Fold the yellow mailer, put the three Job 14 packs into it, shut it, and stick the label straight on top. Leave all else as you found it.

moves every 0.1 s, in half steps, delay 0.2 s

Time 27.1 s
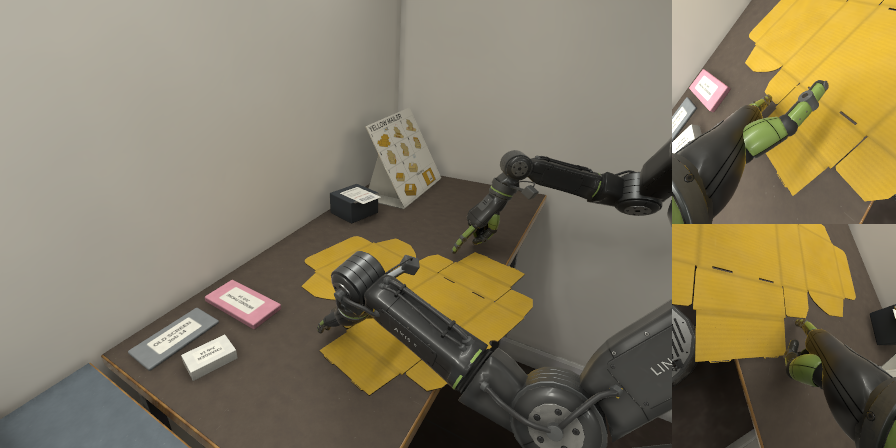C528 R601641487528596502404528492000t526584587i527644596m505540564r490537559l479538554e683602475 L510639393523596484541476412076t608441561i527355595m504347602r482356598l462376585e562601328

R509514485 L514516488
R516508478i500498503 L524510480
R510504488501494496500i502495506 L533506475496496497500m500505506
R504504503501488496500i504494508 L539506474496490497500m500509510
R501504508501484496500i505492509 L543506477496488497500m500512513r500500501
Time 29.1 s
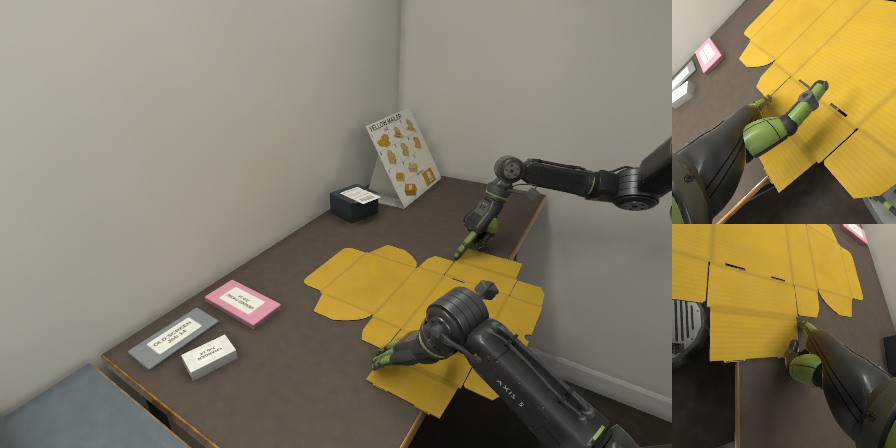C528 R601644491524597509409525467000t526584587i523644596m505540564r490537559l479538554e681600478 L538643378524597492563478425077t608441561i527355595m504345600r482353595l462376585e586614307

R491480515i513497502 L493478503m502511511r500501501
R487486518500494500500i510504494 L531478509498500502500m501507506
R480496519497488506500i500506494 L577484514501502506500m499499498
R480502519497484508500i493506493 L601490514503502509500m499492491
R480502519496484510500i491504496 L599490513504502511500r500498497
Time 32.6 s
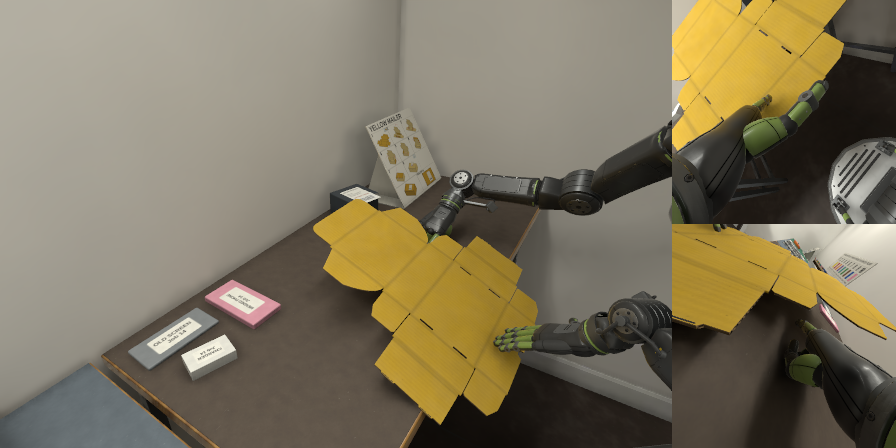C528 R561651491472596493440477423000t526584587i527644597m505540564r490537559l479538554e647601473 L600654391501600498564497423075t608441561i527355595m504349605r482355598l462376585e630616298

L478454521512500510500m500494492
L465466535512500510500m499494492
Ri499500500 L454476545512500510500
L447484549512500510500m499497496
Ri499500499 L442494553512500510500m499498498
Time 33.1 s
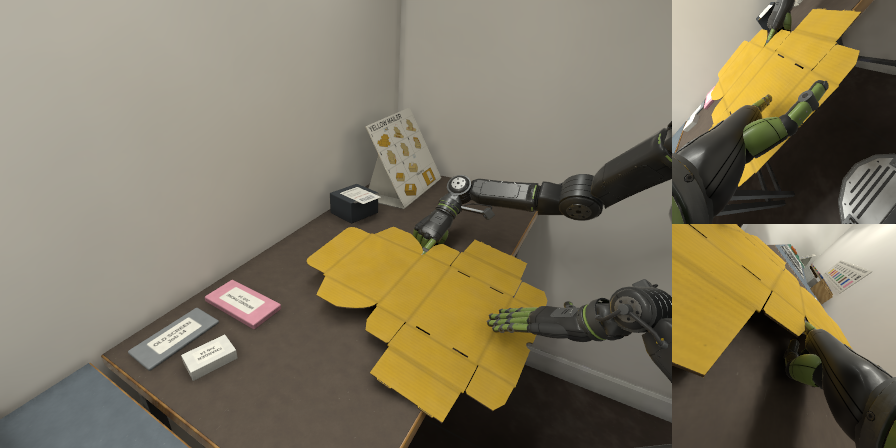C528 R559651489470595493441475423000t526584587i527643597m505540564r490537559l479538554e646601472 L593645397494600507564510424076t608441561i527355595m505346601r482355598l462376585e627618303

Ri499500499 L444504553512500510500e461512536
Rt502499498 L444512553514500511500m500500499e462508532
Rt502498498i500501499 L448518552514500511500m500502502e459506527
Rt502496500i501501499 L468528531m500503503e469502513
Rt501495501i501500501 L488536508
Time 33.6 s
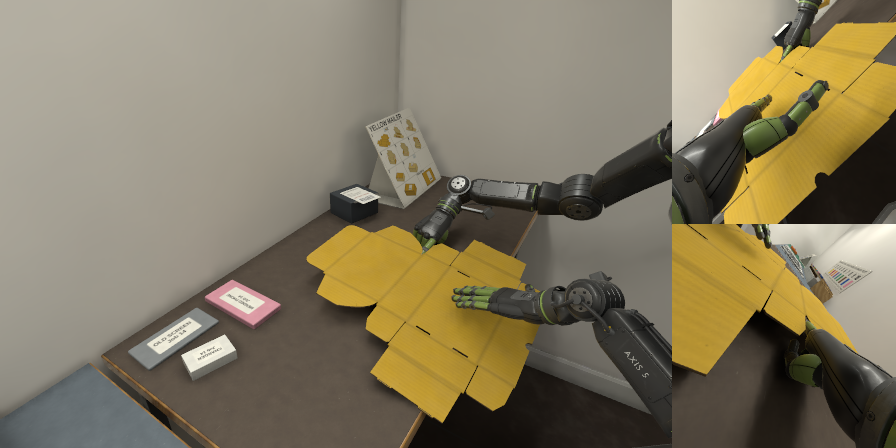C528 R559651489470595493441476423000t527583586i526643597m505540564r490537559l479538554e646601472 L577646413484597519562525426077t608441561i527355595m504344599r482355598l462376585e616621313

Rt501495501i502499503 L500540498
Rt501497499i501497504 L502540498e493500493
Rt501499497i500499502 L500544498m500502503r500496494e489500494
Rt501502494i499504495 L499544496m501505507r500495493
Rt502504494i497506494 L501532496i500500499m501508510r500495493
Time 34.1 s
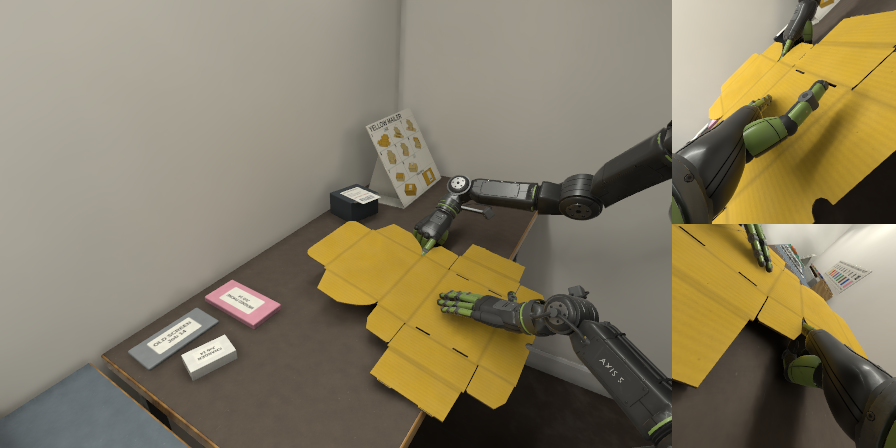C528 R559651489470595493441476423000t529580583i528639602m505540564r490537559l479538554e646601472 L573655416481596522561529427077t608441561i527355595m504344598r482353596l462376585e614621312

Rt503505496i496506494 Li501499498m502513515r500495493
Rt501504503i495505493 Li501498497m502513515r500498496l498501501
Rt498501509 Li502495493m503513514r500503504
Rt496498513i497505493 L505512495m503512514r500504506l499501501
Rt496498509i499505493 Lt506510496i501500500m504512514
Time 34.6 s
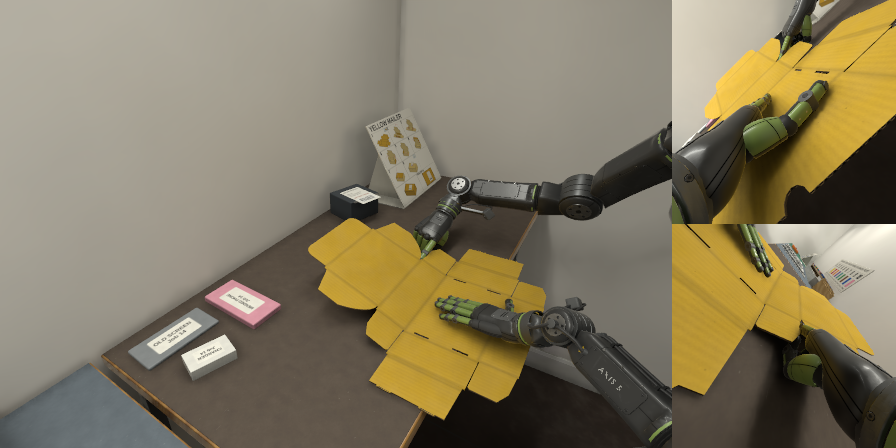C528 R559651489470595494441476423000t531585579i525640601m505540564r490537559l479538554e646601472 L573659417480595524561531427079t608441561i527352592m504343597r482349589l461377585e615621312

Rt498497507i501505494 Lt505508497i499506508m504513514r499499498l499501501
Rt500496502i503505494 Lt502501499i498507510m505508510r499498497l499501501
Rt501493504i504505494 Lt498495500m505506507r499496494
R501492492495494505500t501489506i504505494 Lt497494501i499505505r499495493
R507482483491482515500t500489506i502505494 Lt497496501i498507508m505503504r500499498l501500500
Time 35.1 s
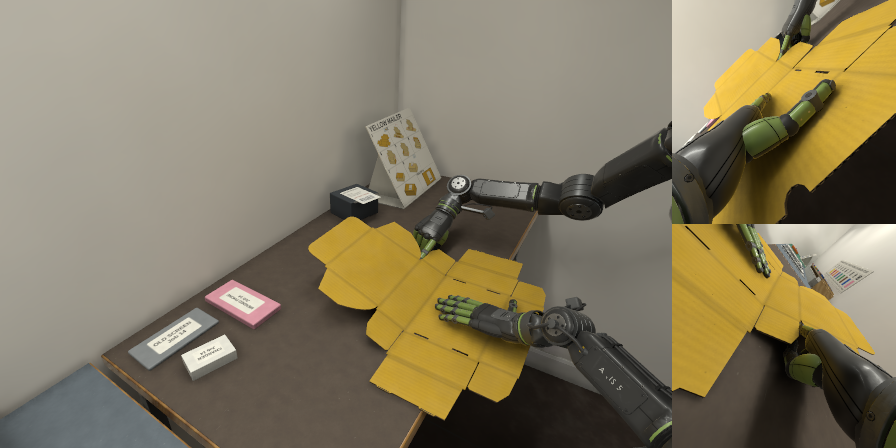C528 R559651489470595494441476423000t528584587i526640601m505540564r490537559l479538554e646601472 L573659417479595524561531427084t612447559i527354593m504343597r482351593l460377585e615621312

R515472474491476517500t500492504i501505494 Lt497497502i498509510m505499499r501503505
R521462471496474511500t501502495i501505493 Lt498497501i497511512m505496495
R530458469504478503500t499508494 Li498512513m503496494r500502503l500500499
R545460465509488495500t498510495i504505494 Li499513514m499497495r500502503l499500500
R556472461512496492500i505505494 Li500514514m496501502r500502502
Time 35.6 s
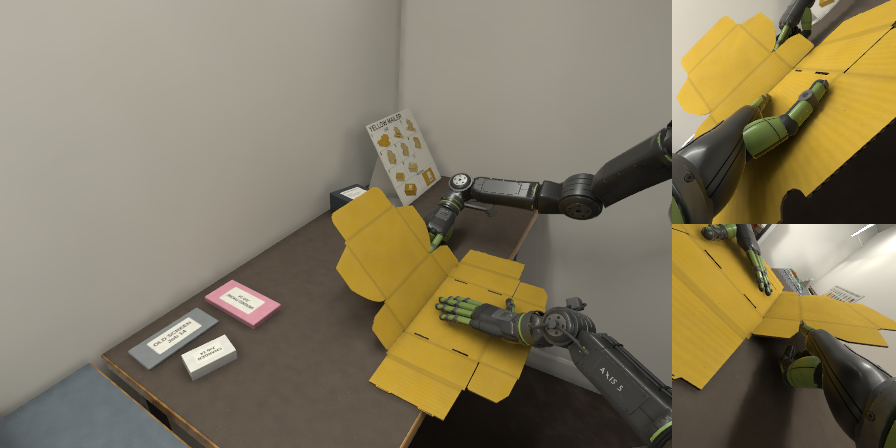C528 R562644484463592484457468416001t529575590i525642599m505540564r490537559l479538554e649601473 L573659417480595524561532427078t608440561i526354594m509341595r482351593l461377585e615621312

R560484460512500490500t498504500i507505494 Lt501501499i501513513m496504506r500500499l501500500
R562496462509506485500i507504494 Li502512512r500497495
R563504464506516477500i508504494 Lm499503503r500495493
Ri507504493 Li502511511r500495493
R489500504497496504500i506504493 Lm498499498r500497495
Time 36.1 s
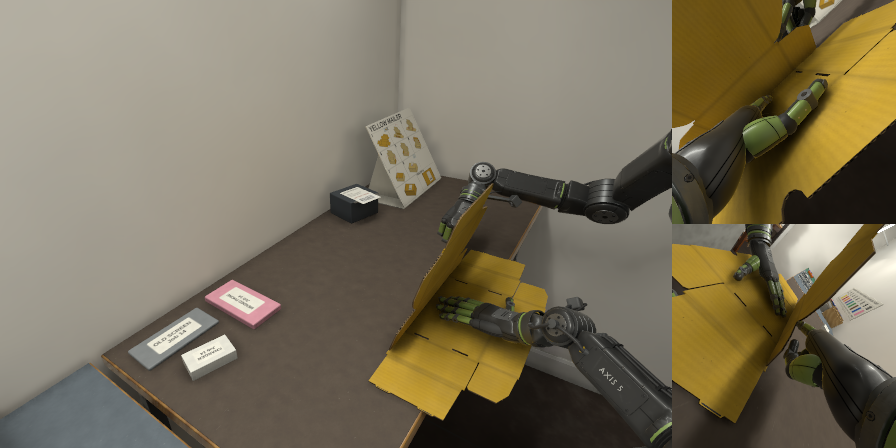C528 R577640475473596494452481414000t526584587i527645596m505540564r490537559l479538554e668605472 L573658417480595525561532427076t609440560i527356596m505343598r482352594l461377585e615621312

R453498524493486515500t502499499i502504493 Li502510510m498495492r500503503
R442498530493486519500t501500500i498505493 Lm497495492r500505507
R440506532493490517500t500500501i494505492 Li502510509m497495492r500505507
R439518534490496512500t499501501i491503494 Li501510510m500497495
R452522528490500508500i491498503 Li501512512m501500501r501506506
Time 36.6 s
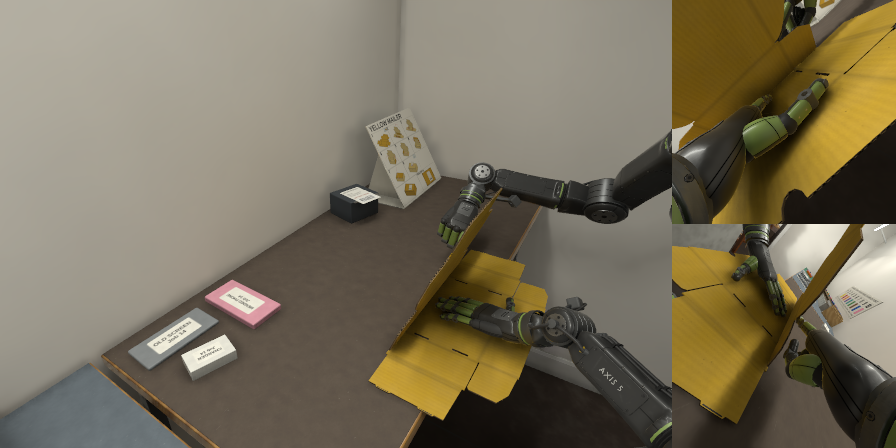C528 R571640479468594489457475413000t527583587i530650588m505540564r490537559l479538554e657603473 L573658417480595524561532427078t609441559i527355595m503342596r482352593l461377585e615621312

R473520518495506503500i494490514 Li500512512m502502503r501508508
R486518510500508500500i501488516 Li499511511m501503504r501509510
R490516508502510498500i506489514 Lm501505506r501511511
R490516508500510498500i506497503 Li498509510r501510511
R490516508500510498500i504502498 Li498507508m501504504r501510511
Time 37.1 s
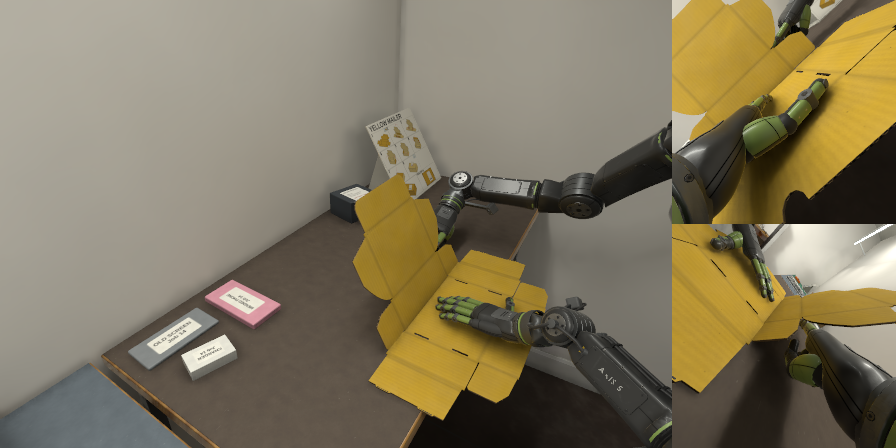C528 R561646485463592484456468416000t526584588i521642599m505540564r490537559l479538554e647600473 L573658417480595525561532427076t609441559i527356596m504343598r482354596l461377585e615621312

R493512505i502504496 Li498506507m501505506r501509510
R496504501500504500500i501503497 Lm501507507
R498500500500502500500 Li499505506m502508508r502508508
Ri500501499 Lm502508509r502505505
Ri500503496 Li500504505m502508510r503502501
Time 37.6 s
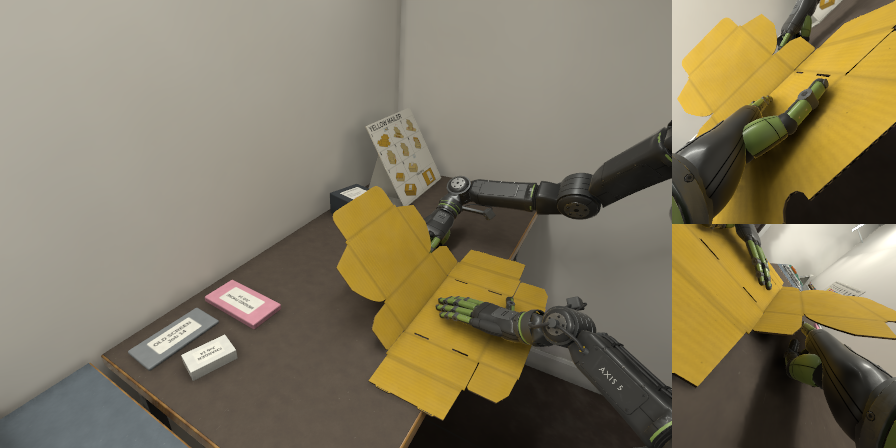C528 R559649486463592486450468419000t526584588i527643598m505540564r490537559l479538554e645600472 L573658417479595525560533427074t609441559i526357598m504346601r482356598l461377585e615621312

Li501500499m502508509r503501500
Li502496493m502510510
R498500500i500502497 Li502495493m501504504
Li501495493m501497496r499501502
Li500495493m500494492r498502503
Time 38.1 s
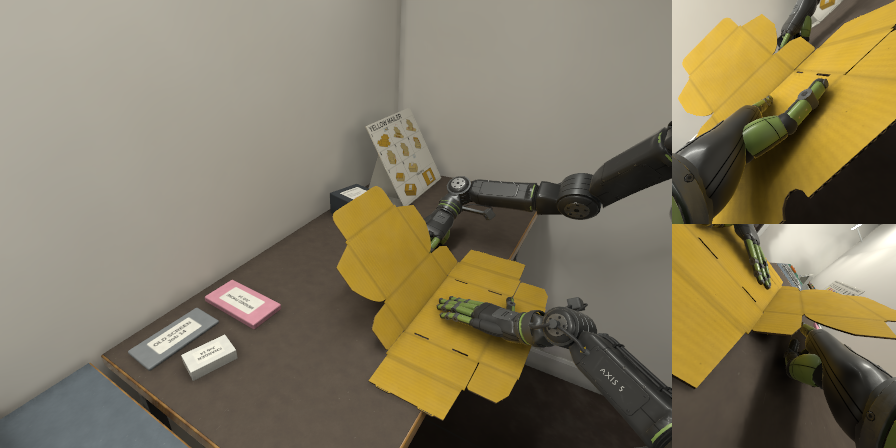C528 R559649486463592487450468419000t526584588i527643597m505540564r490537559l479538554e645600472 L573658417479594525561533428076t609441559i528355595m505346601r484355597l461377585e615621312

Li499500499m499495492r496505506
Li499502502m499495492r495506508
R504498503 Lt505508496i499505506m499496493r495508509l499501503
R524498516507504493500 Lt507512494i499507509m500500501r496510511l499504506
R543498532513510486500 Lt506510495i499509512m500504507r497513514l499504506
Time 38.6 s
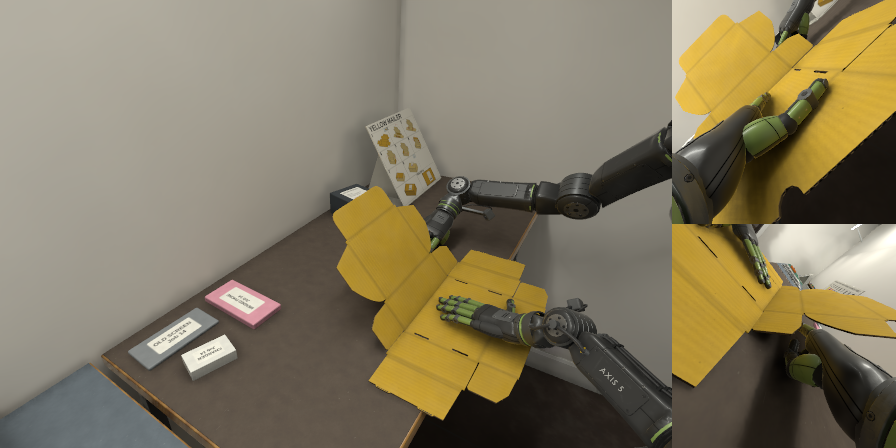C528 R559649487463592487450468419000t526584588i527643598m505540564r490537559l479538554e645600472 L573659416479595523561531427080t609441559i527353591m504340593r482352593l461377584e615621312

R552498538515512482500 Lt500498499i500510511m500506508r499514514l499504505
R552498538515512482500 Lt496493505i500512513m500506508r501513513l498500500
R550498537513512482500 Lt495492505i502508508m500501501r502510510l498496495
R549496531513512482500 Lt495494505m501495494r504509508l499496495
R546492502515512482500 Lt496495503i503503503m501495493r505507506l501496494
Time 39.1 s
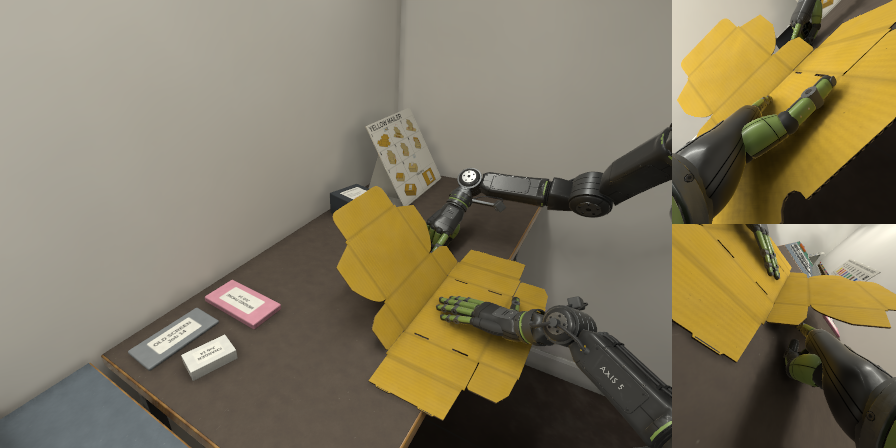C528 R572649496476597501439485422000t526584588i527643598m505540564r490537559l479538554e657601477 L573658417478595524560533427079t613445557i526357598m504346601r481356599l459380588e615621312

R543484473513512484500 Lt497496502i502502502m500495492r505506505l503498498
R546472457505518485500 Lt498497501i501502501m500498497r504506506l503500501
R548462458498528486500i501504495 Lt499499500i499502501m499500500r502506507
R544462457498534489500i502505493 Lt500500499i497503503m499501501r500507508
R535466453499534496500 Lt501501499i495506506r498506508
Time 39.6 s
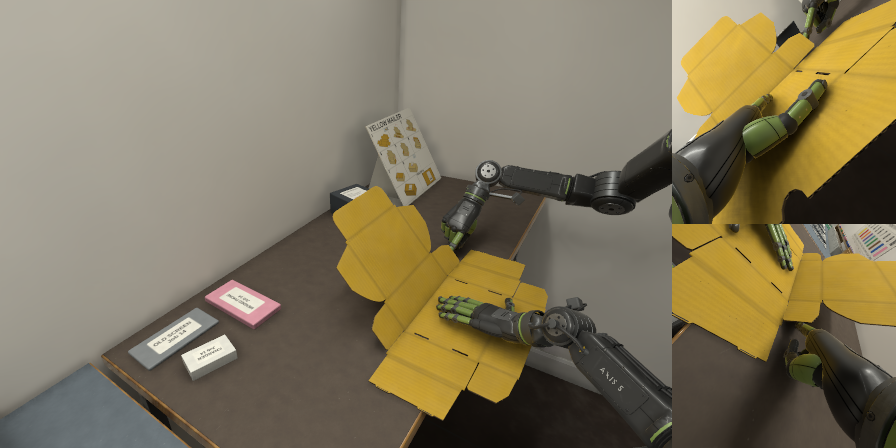C528 R585645493492599512427502431000t526584588i526643598m505540564r490537559l479538554e674601477 L573658417479595524561532427075t608439561i529355594m505342597r484354595l461375583e615621312

R524470445498530500500i502505493 Li494507509m499499498r497507508
R515472440498526500500i502505493 Lt501501499i494505507m500496494r497508510
R504476432498526498500 Lt501501499i496505507m502495492r498510510
R495482426500528498500i502504493 Li498507508m503495492r500509509
R483492426500530498500i501501498e487534457 Li501508509m501500500r502506507
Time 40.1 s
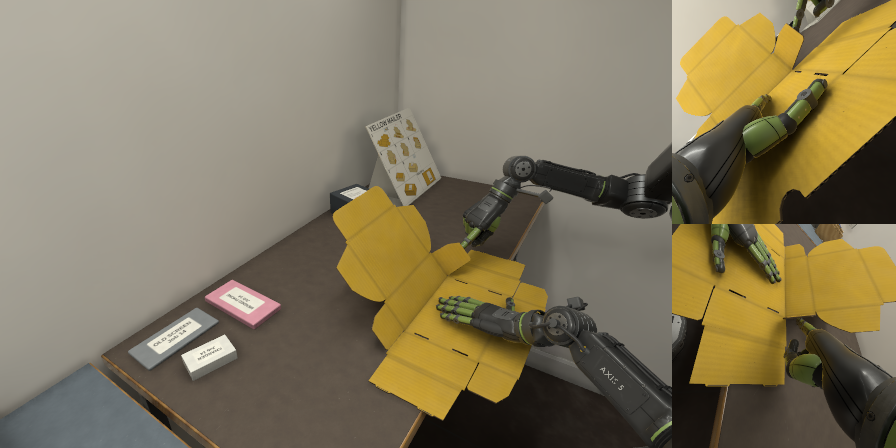C528 R594637479498599512411504455000t526584588i528648591m505540564r490537559l479538554e686604472 L574658417479595524560532427077t608440560i524355595m503342596r480354596l462376585e615621312

R473502432500530498500i500498503e472538450 Li504509509m500502503r504507507
R464510441500528498500i498491511e464536453 Lt500500499i506507507m499503505r506507507
R458516452500524498500i498488515e457532454 Li506506505m499503503r506505506
R457526466500522498500i498487514e459528458 Li505506506m499502503r504507507
R465526480500520500500i498489511e470520464 Lt500499500i502507507m499504504r502508508
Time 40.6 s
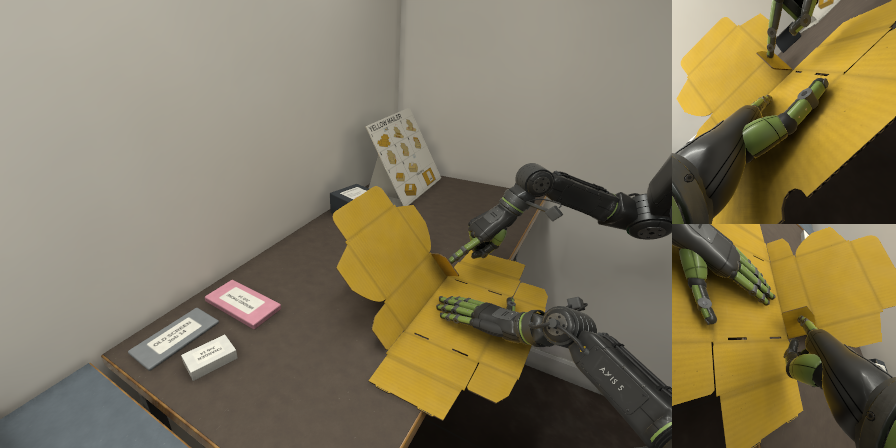C528 R588637461503599512402505482000t526584588i527645595m505540564r490537559l479538554e678613459 L573658417479595524561532427076t609441559i528356596m505343598r484354596l462376585e615621312

R511500496500512500500i499495505 Lt500499500i499508509m499507508r499507507
R559472512i501505496 Li496509510m498503503r496509509
R575472538i502512488 Lt500500501i493509510m498496495r494509509
R569484557 L505514493t500501501i492508509m499494492r493508508
R572486551494496499500i501505494 L506484489i493508508m501495492
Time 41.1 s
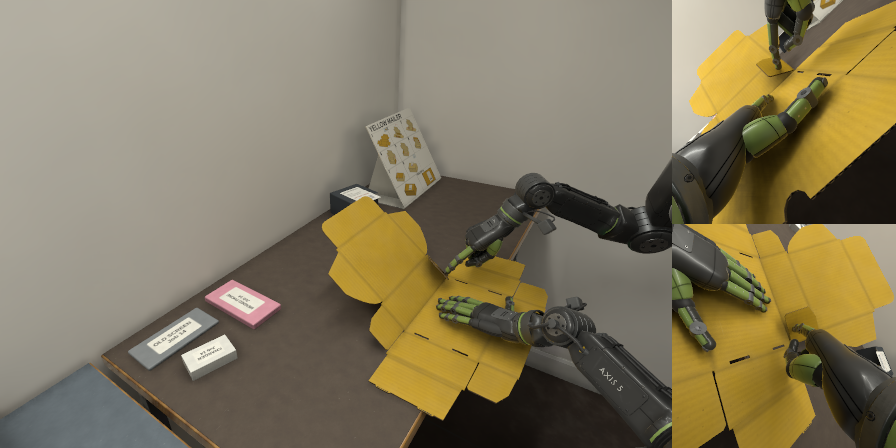C528 R591637459504599511400505493000t526584588i526638604m505540564r490537559l479538554e684613457 L573658417479595525561533427073t609440558i528357598m503346601r483356598l462376585e615621312

R581480535488490500500 L507450485t500501501i496506506m502497496r497507508
R587478523488488500500e592452510 L506420479i502497496m501502502r502502503
R584478517488490500500 L505408472i506494493m501502503r504495496
R554484507492494501500 L504438478i505495494m500502503r504494493
Li503498498r503495494
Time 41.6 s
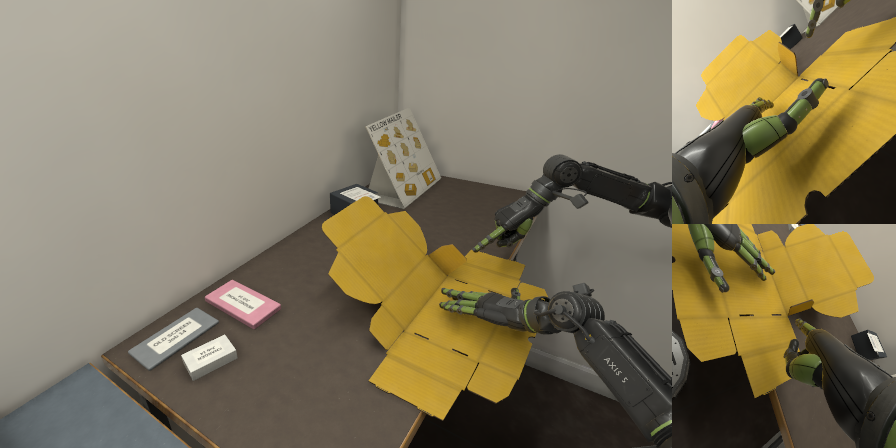C528 R612632470503600504401504486000t526584588i527645595m505540564r490537559l479538554e708601462 L575645413482596522561528426074t609441560i522360601m504343598r479361605l462376585e613620310

Lm500501501r501496495
Lr500494493
R498500500 Lm500502502
Lr500497496
R500500500 Lm500501501
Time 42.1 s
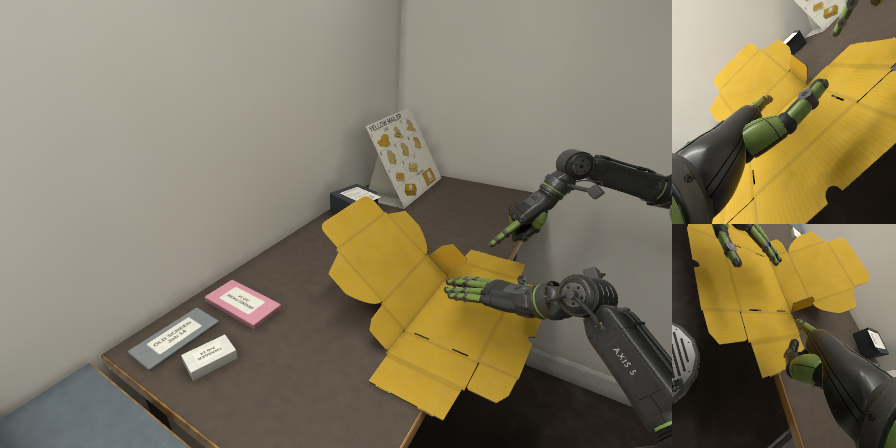C528 R617631470503600501401503484000t526584588i527645595m505540564r490537559l479538554e710600462 L575640412482596521562528426075t609441560i527356597m504345600r482355597l462376585e613620310

L498498500
hold
L498498500r500498497
hold
hold
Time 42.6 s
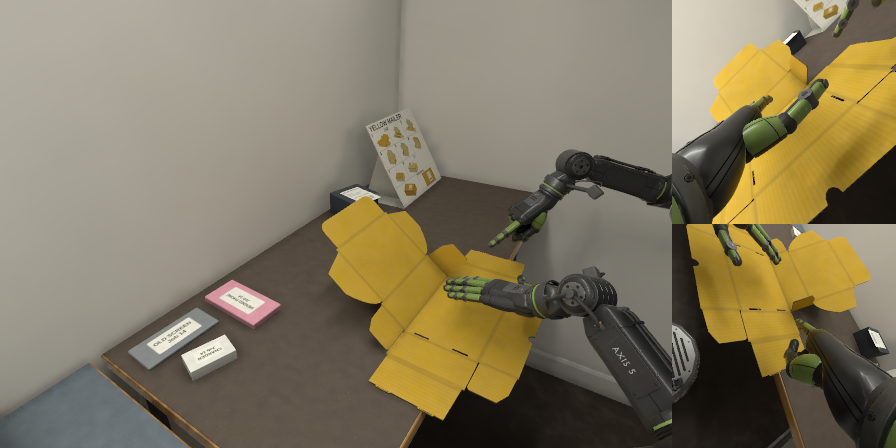C528 R617631471503600501401503484000t526584588i527645595m505540564r490537559l479538554e710600462 L575640412482596521562528426074t609441560i527357597m504346602r482355598l462376585e612620311

R500504498 L500504498
R500516498e500518500 L500516498e496518497
R498530498e500534502 L498530498e494534499
R498536498e498542502 L498536498e498542500
R498528498e500532502 L498528498e500534500
R498516498e500518502 L498516498e500520500
